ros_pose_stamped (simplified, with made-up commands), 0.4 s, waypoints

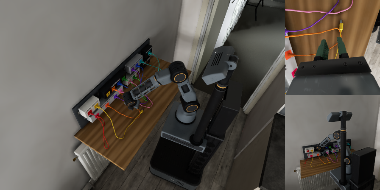R 413 134 1026, 3 -42 -91, -100 -6 -1, 29. Base. Camera 32 859 2099, 26 -59 -76, -91 -40 0
pose: {position: {x: 0.4134, y: 0.1339, z: 1.0263}, orientation: {x: 0.708, y: -0.672, z: 0.162, w: 0.146}}
gripper: {position: 0.0285}
base: {forward: 0.0000, left: 0.0000, turn_left: 0.000}

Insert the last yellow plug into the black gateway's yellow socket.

pose: {position: {x: 0.3832, y: 0.1097, z: 0.9934}, orientation: {x: 0.624, y: -0.751, z: 0.138, w: 0.167}}
base: {forward: -0.0001, left: 0.0000, turn_left: 0.001}
